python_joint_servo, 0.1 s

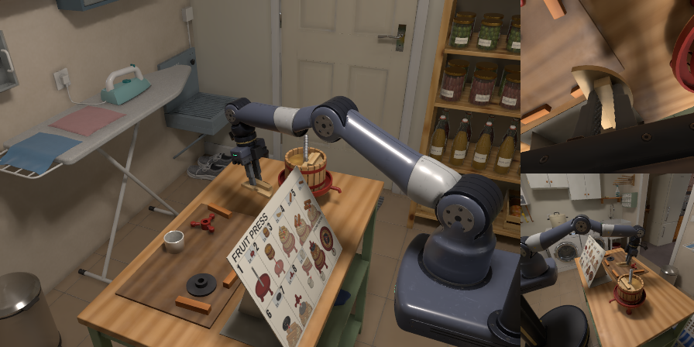R joints 17 78 19 1 98 0, 658 -183 163, -23 9 -97, -30 -95 -1, 17. Torso joints 585. Base. Camera 127 928 942, 36 -77 -52, -91 -40 -3
arm.servo_j([0.302, 1.355, 0.329, 0.014, 1.709, -0.001])
arm.gripper.move(0.017)
torso.move(0.585)
base.move(0.000, 0.000, 0.000)

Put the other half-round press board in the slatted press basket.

arm.servo_j([0.302, 1.343, 0.287, -0.077, 1.751, -0.319])
arm.gripper.move(0.000)
